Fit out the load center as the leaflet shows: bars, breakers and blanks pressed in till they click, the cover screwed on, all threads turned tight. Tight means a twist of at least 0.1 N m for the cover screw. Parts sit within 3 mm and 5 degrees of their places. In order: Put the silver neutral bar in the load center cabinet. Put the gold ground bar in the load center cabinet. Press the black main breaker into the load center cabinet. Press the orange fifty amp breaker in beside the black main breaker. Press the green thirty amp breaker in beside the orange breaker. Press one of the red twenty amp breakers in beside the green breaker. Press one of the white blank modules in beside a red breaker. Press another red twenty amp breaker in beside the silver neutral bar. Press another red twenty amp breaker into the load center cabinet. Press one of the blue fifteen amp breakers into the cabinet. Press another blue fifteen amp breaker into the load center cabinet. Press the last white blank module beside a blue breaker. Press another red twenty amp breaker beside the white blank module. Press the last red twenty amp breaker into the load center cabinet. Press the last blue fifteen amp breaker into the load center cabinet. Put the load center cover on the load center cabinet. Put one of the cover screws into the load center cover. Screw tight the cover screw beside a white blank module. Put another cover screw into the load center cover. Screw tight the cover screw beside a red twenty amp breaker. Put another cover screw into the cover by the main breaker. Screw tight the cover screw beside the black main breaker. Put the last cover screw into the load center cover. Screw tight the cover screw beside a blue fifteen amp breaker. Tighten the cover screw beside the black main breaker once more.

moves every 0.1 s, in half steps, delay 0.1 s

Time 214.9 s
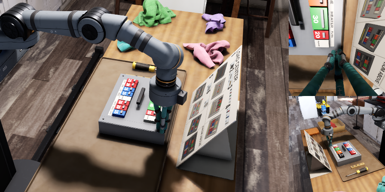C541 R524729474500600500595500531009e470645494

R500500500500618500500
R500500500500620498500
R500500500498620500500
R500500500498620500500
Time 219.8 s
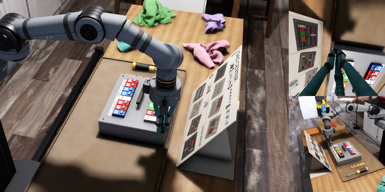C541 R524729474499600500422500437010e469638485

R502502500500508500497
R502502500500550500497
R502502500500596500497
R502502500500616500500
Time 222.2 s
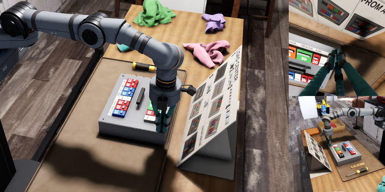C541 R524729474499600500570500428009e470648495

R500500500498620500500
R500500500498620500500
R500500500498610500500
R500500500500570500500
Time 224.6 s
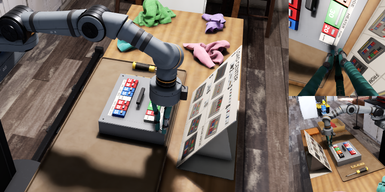C541 R524729474500600500550500587016e470640491

R498500500500382502500
R500500500500382502500
R500500500500380502500
R500500500500380500500
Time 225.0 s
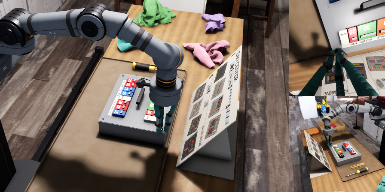C541 R524729474499600500454500589016e470638489

R500500500502380500500
R500502500502382502500
R500502500500380500500
R500502502500380500500
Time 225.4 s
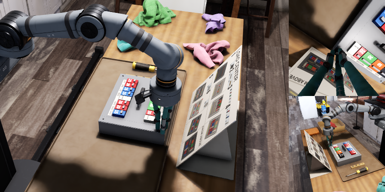C541 R524729474500600500402500519016e470637487

R498502502500382502500
R500502498500388502500
R500502500500430500500
R498502500500476500500
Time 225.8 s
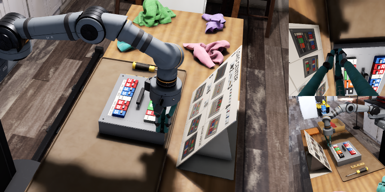C541 R524729474499600500420499440015e469638486

hold
hold
R502502498500502500492
hold
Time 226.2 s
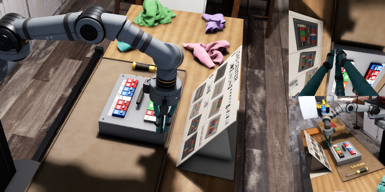C541 R524729474499600500422499437016e469638486

hold
hold
hold
R502500500500500500497
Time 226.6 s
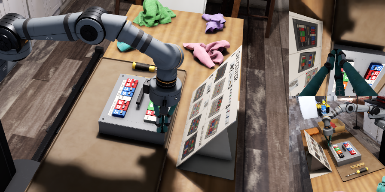C541 R524729474499600500422499437010e469638485

R502500500500508498497
R502500500500550498497
R502500500500594500497
R502500500500614500500
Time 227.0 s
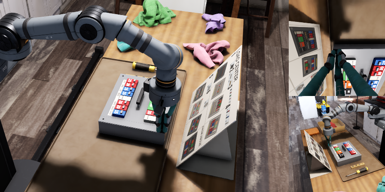C541 R524729474499600500405500469010e470638486

R502500500498618500500
R502500500498618500500e504500516
R502500500500622500500
R502500500500620498500
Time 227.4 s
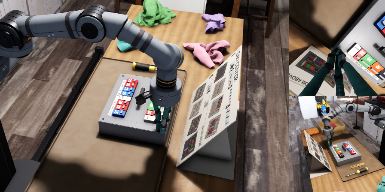C541 R524729474499600500411499545010e470638488

R502500500498618498500
R502500500498620500500
R502500500500620500500
R502500500500620498500
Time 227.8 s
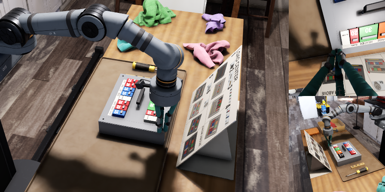C541 R524729474499600500491500600009e471639490

R502500500500618498500e500512514
R502500500500620500500
R502500500500618500500
R502500500498618498500
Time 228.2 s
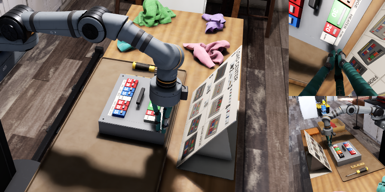C541 R524729474499600500564500577010e471641492

R502500500498620498500
R502500500500620498500
R502500500500618500500
R502500500500620500500e499522506
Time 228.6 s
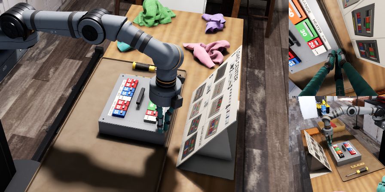C541 R524729474499600500599501487009e470645493

R502500500498620498500
R502500500498618498500
R502500500500618500500e497526505
R502500500500620500500
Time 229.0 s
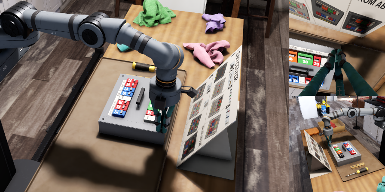C541 R524729474499600500552501414009e470649495

R502500500500620500500
R502500500498620498500
R502500500498610498500
R502500500500568500500
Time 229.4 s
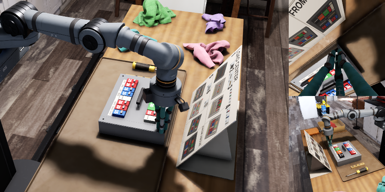C541 R524729474500600500477500403010e470653495

R502500500500524500500
hold
hold
R502500500500450500506
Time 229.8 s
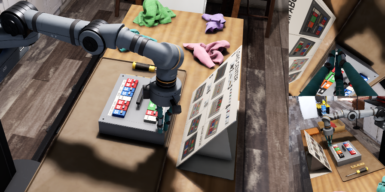C541 R524729474499600500457500410009e470654496

R502500500500400500500e500484500
R502500500500380500500
R500500500500380500500
R498500500500380502500
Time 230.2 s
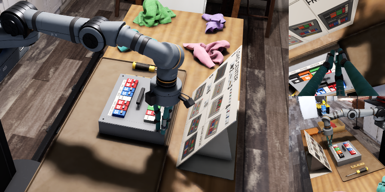C541 R524729474500600500536500407016e470650495

R498500502500380502500e503480495
R500500500502380500500
R500500500502380500500
R500500498500382500500
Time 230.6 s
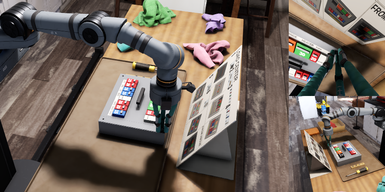C541 R524729474499600500591500460016e470646494

R500500500500380500500
R500500500500380500500e499486496
R500500500500380500500
R500500500500380500500
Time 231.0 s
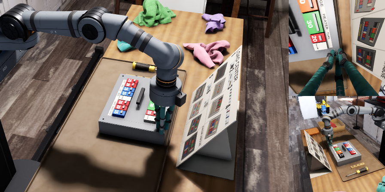C541 R524729474500600499583500556016e470641493

R500500500500382502500
R500500498500380502500
R500500500500380502500
R500500500502380500500
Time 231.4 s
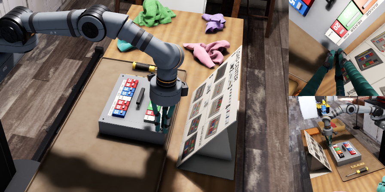C541 R524729474499600499508501600016e471639491

R500500500502380500500
R500500500500382500500
R500500502500382500500
R500502500500382502500
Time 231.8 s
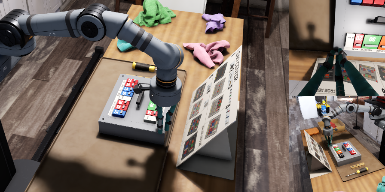C541 R524729474500600500435500576016e470637489

R500502500500382502500
R500502500500382500500
R498502502500382500500
R498502502500380502500
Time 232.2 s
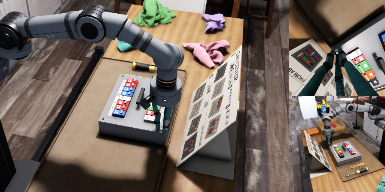C541 R524729474500600500401500486016e470637487

R498502500500388502500
R500502498500430502500
R498502498500474500500
hold
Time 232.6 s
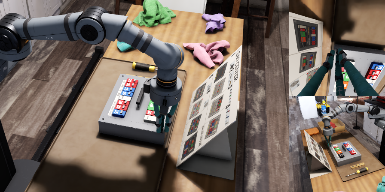C541 R524729474500600500422500437016e469638486

hold
R500502500500502500492
hold
hold
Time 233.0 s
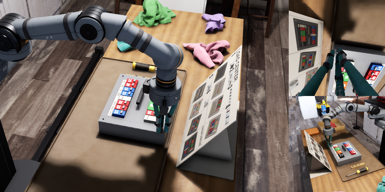C541 R524729474500600500422500437011e469638486

hold
R502500500
hold
R502500500500508500497
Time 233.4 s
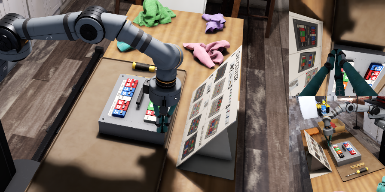C541 R524729474500600500422500437010e469638485

R502500500500550500497
R502500500500594500497
R502500500500614500497
R502500500500618500497
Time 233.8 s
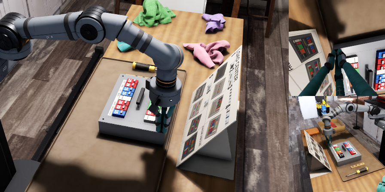C541 R524729474499600500402499479010e470638486

R502500500498620498497
R502500500498620498500
R502500500500618500500e502504514
R502500500500620500500
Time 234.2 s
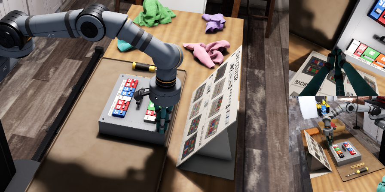C541 R524729474499600500430500572010e470638488

R502500500500620500500
R502500500500618498500
R502500500500620498500
R502500500500620500500
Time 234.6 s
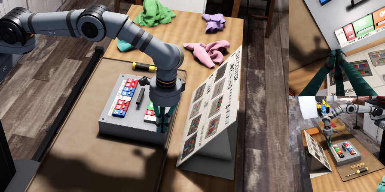C541 R524729474499600500501500600010e470639490

R502500500500620500500
R502500500498618498500
R502500500498620498500e498514516
R502500500498618500500
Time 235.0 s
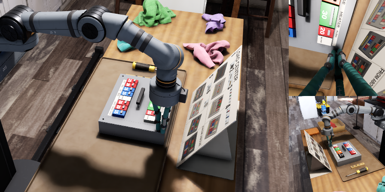C541 R524729474500600500579500561010e470641492

R502500500500620500500
R502500500500618498500
R500500500498618498500
R500500500498620500500
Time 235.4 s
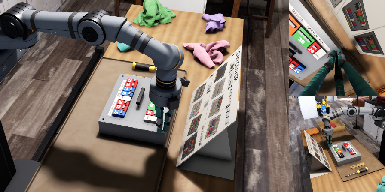C541 R524729474500600500597500476010e470645494

R502500500500618500500e497528507
R502500500500620500500
R500500500498620500500
R500500500498620498500
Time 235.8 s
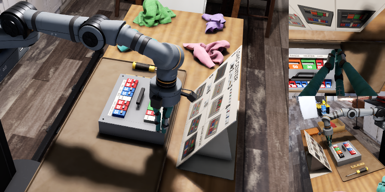C541 R524729474499600500531500405010e470651495

R500500500500618498500
R500500500500612500500
R500500500500570500500
hold
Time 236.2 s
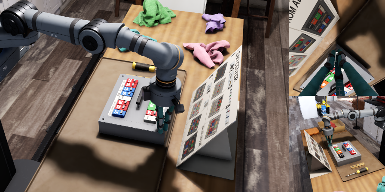C541 R524729474500600500462500408010e470654496

hold
hold
R500500500500450500506
R500500500500402500500e502484498
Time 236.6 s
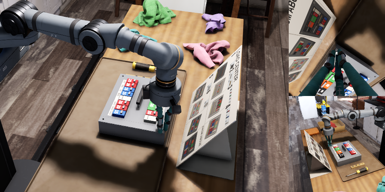C541 R524729474500600500461500408010e470654496

R500500500500384502500
R500500498500382502500
R500500498500382500500
R500500502500382500500e500480500
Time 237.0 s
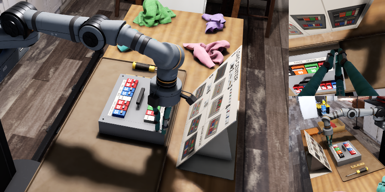C541 R524729474499600500546500411016e470650495

R501500504500384500500
R500500500500384500500
R500500498500382500500
R500500498500382502500
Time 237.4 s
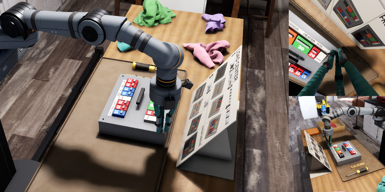C541 R524729474500600499598500479016e470645495

R500500500502384502500
R500500500502382500500e503492491
R500500500502382500500
R500500502500382500500
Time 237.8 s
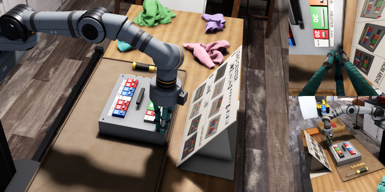C541 R524729474500600500571500570016e470641492

R500500500500382500500
R500500498500384500500
R500500500500382502500
R498500500500382502500
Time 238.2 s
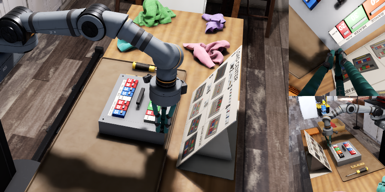C541 R524729474500600500502500600016e470639491

R500500500500382500500
R500500500500384500500
R500502500500384502500
R500502500500382502500
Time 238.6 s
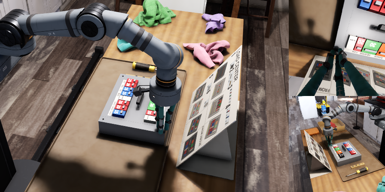C541 R524729474500600499424500565016e470637489

R500502500502384502500
R498502500502382502500
R500502500500382500500
R498502502500392500500
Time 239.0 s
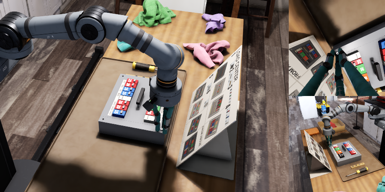C541 R524729474500600500404499471016e470638486

R498502502500432500500
hold
R500502500500496500500
hold
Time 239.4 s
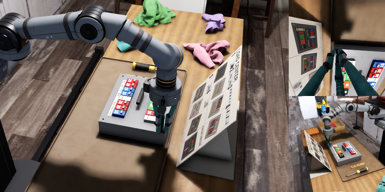C541 R524729474500600500417500444016e469637486

hold
R500502500500500500484
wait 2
R502500500
hold
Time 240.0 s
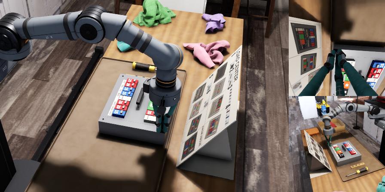C541 R524729474500600500417500444010e469638486

hold
R502500500500508500500
R502500500500550500500
R502500500500594500500
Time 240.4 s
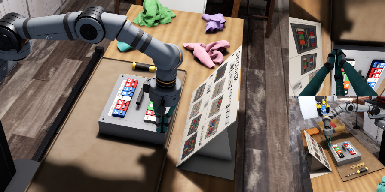C541 R524729474500600500416500446009e469638486

R502500500498614500500
R502500500498612500500
R502500500500586500500
R502500500500556498500
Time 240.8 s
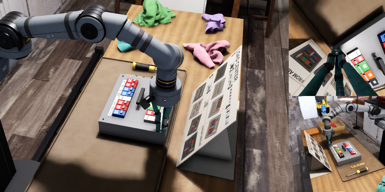C541 R524729474499600500402499518009e470638487

R502500500500542498500
R502500500500540500500
R502500500500538500500
R502500500500544500500
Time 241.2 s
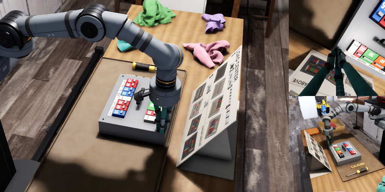C541 R524729474499600500415500553009e470637488

R502500500500572500500
R502500500500600500500
R502500500500614498500e502504516
R502500500500618498500
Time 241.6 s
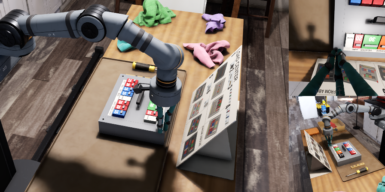C541 R524729474499600500454499589009e470638488

R502500500498616500500
R502500500498610500500
R502500500498586498500
R502500500498556498500
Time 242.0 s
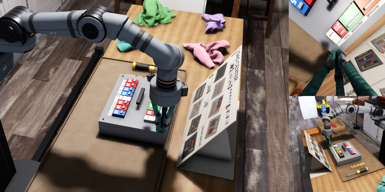C541 R524729474499600500537500593009e471640491

R502500500500542500500
R502500500500540500500
R502500500500538500500
R502500500498544500500
